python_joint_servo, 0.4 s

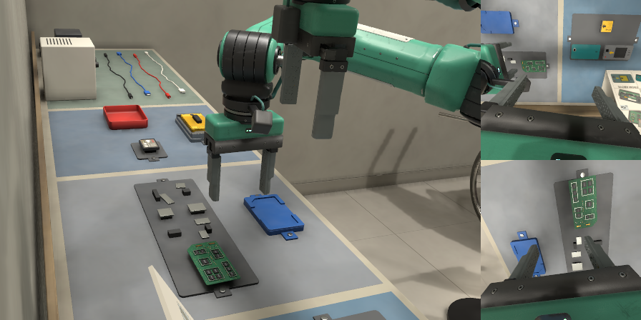R joints 98 50 -92 113 -82 92 -37, 525 -221 112, -2 1 -100, 98 19 -1, 76. L joints 118 10 -89 89 -62 96 -99, 498 -61 297, 0 0 -100, 0 100 0, 110. Torso joints 558. Camera 701 462 469, -22 -89 -40, -97 21 8
right.servo_j([1.719, 0.870, -1.607, 1.976, -1.439, 1.603, -0.654])
right.gripper.move(0.076)
left.servo_j([2.068, 0.176, -1.549, 1.559, -1.082, 1.679, -1.726])
left.gripper.move(0.110)
torso.move(0.558)

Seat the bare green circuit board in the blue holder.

right.servo_j([1.658, 0.710, -1.654, 1.821, -1.503, 1.524, -0.655])
left.servo_j([2.069, 0.174, -1.548, 1.558, -1.081, 1.680, -1.724])
